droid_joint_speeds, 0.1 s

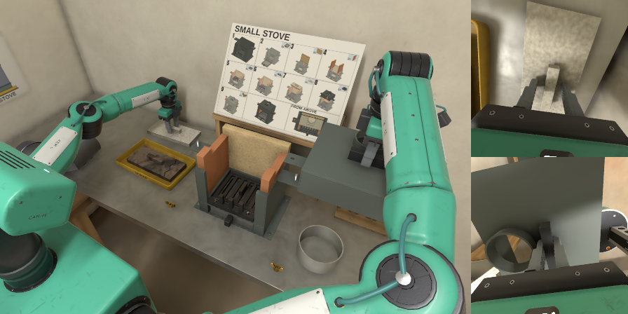R joints 140 45 -123 70 -60 106 -75, 613 -418 1131, 0 0 -100, -100 -8 0, 16. L joints 96 26 -117 33 -67 82 -80, 808 402 777, -1 0 -100, 99 11 -1, 44. Torso joints 450. Camera 38 -425 1581, 63 40 -67, 53 -85 -1

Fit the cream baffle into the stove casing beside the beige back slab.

[0.00, 0.00, 0.00, 0.00, 0.00, 0.00, 0.00, 1.00, 0.02, 0.06, 0.01, 0.10, 0.00, -0.04, 0.03, 0.96, 0.000]
